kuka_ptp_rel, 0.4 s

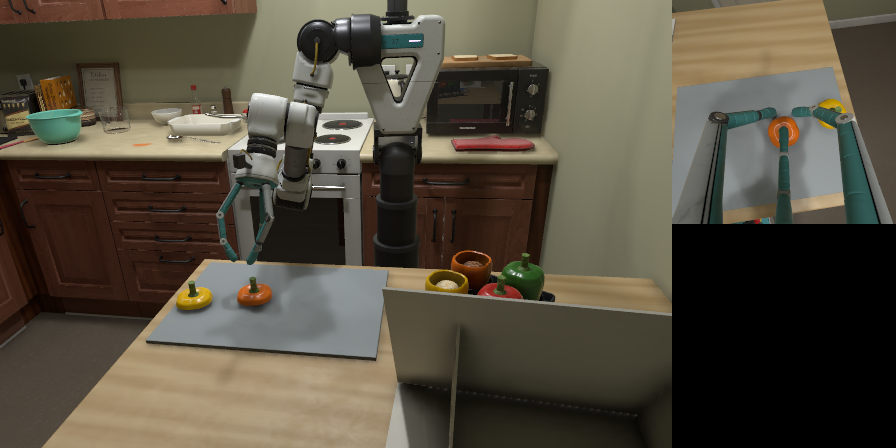R joints 10 13 -4 131 3 -108 142, 528 -327 110, 53 -13 -84, -62 -73 -28, 28, tips 0 -20 200, 17 10 200, -18 10 200. Torso joints 454. Base. Camera 1356 -89 544, -91 -7 -40, -5 100 -4

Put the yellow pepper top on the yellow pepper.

PTP_REL {A1 -1.05, A2 3.51, A3 8.82, A4 -4.00, A5 4.47, A6 3.50, A7 -2.61}
GRIP(27.8)
